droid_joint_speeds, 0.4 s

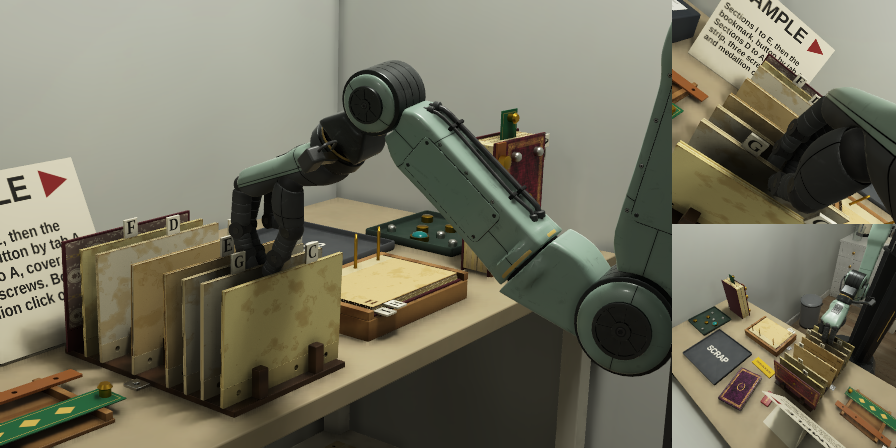R joints -51 5 126 -7 -86 8, 409 390 151, 11 9 -99, 75 64 14, 0, tips 20 47 148, 31 66 149, 8 66 149, -14 49 77. Torso joints 653. Base. Camera -849 543 535, 95 -18 -26, -18 -98 1

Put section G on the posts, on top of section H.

[0.00, 0.05, 0.04, 0.00, -0.10, -0.01, 1.00, 0.002, 0.007, -0.003, 0.000, -0.007, -0.001, 0.000, -0.003, -0.001, 0.000, 0.000, -0.006, 0.000, 0.000, 0.000, 0.000]
